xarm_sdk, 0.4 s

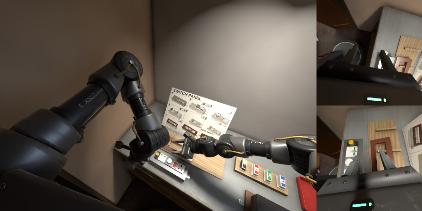R 495 24 107, 14 73 -67, 99 -10 10, 59. L 331 206 184, 9 34 -94, 97 -24 0, 64. Base. Camera 129 23 794, 68 20 -70, 28 -96 0
right.set_servo_cartesian([494.7, 24.2, 106.8, 171.8, -47.4, 90.3])
right.set_gripper_position(453)
left.set_servo_cartesian([330.9, 206.1, 183.9, 179.9, -20.7, 76.0])
left.set_gripper_position(494)
base.move(0.0, 0.0, 0.0)

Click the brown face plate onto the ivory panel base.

right.set_servo_cartesian([540.9, 13.2, 76.7, 164.9, -49.8, 90.3])
right.set_gripper_position(763)
left.set_servo_cartesian([330.9, 206.1, 184.1, 179.9, -20.7, 76.0])
base.move(0.1, 0.0, 0.0)
